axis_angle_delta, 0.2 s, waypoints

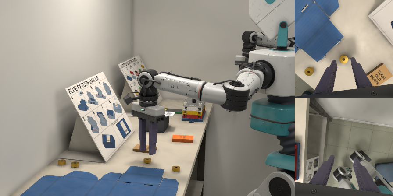R 350 -171 148, 0 0 -100, -82 -58 0, 54. L 185 652 52, 0 0 -100, 100 0 0, 39. Base. Camera -861 1591 561, 73 -65 -22, -66 -75 1

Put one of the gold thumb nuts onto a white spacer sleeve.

right position: 0.0 0.0 0.0
left position: 0.0 0.0 -2.1
